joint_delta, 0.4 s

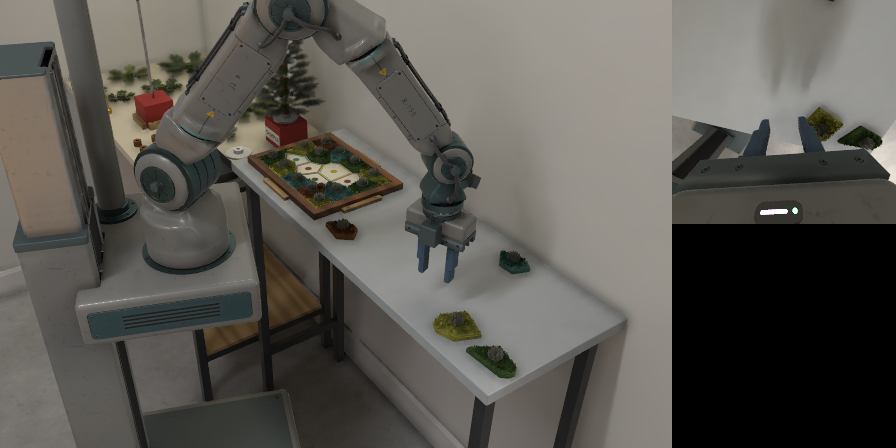R joints 36 30 21 117 -18 35 -44, 479 -140 851, 0 0 -100, 66 -75 0, 40. Torso joints 479. Camera 96 -1091 1621, 17 81 -55, 98 -21 -1

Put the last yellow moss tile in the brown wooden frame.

R569552499420482531380500
